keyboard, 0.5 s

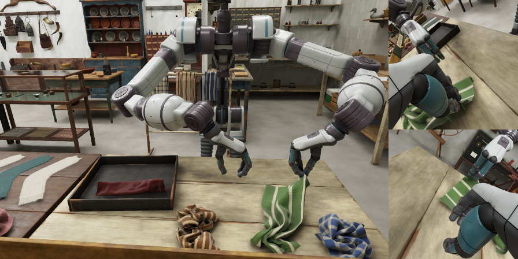R 136 502 862, 3 100 1, 99 -2 -16, 40, tips 21 28 153, 30 88 155, 6 88 154. L 379 478 815, -2 100 0, 97 2 -26, 0, tips 20 -46 154, 31 -61 154, 6 -61 155. Base. Camera 1402, -1 36 93, 100 2 0

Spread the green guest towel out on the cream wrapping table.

R> x1 L> a28 r45 w4 q3
